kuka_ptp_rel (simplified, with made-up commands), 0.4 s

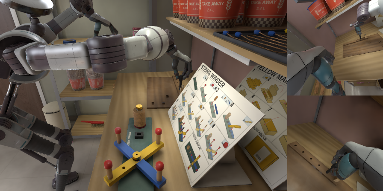R joints -46 127 75 95 65 -66 64, 864 -328 1015, 0 0 -100, 96 -26 0, 14, tips 22 40 153, 33 74 154, 9 75 154. L joints 147 38 -82 134 86 -97 96, 508 15 1203, 0 0 -100, -100 0 0, 119, tips 21 14 152, 30 -130 154, 6 -130 154. Torso joints 401. Camera 270 -1134 1406, 35 81 -47, 91 -41 -2

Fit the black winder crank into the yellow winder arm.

R: PTP_REL {A1 0.85, A2 -0.10, A3 0.08, A4 0.10, A5 0.69, A6 -0.59, A7 -0.44}
R: GRIP(0.1)
